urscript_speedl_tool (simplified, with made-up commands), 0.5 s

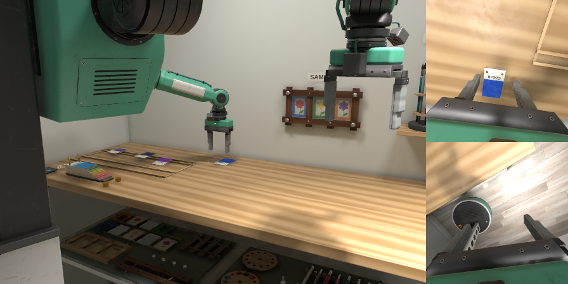R 262 104 641, 0 100 0, 66 0 -75, 110. L 20 353 1451, 0 100 0, -85 0 53, 68. Base. Camera 424, 0 22 98, 100 1 0

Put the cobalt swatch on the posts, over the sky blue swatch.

right: speedl(in_tool([-0.001, -0.001, -0.001, 0.00, 0.00, 0.00]), a=5)
right: rq_move(0)
left: speedl(in_tool([-0.008, -0.012, 0.001, 0.01, -0.01, -0.04]), a=5)
left: rq_move(96)
set_base([0.000, 0.000, 0.000])
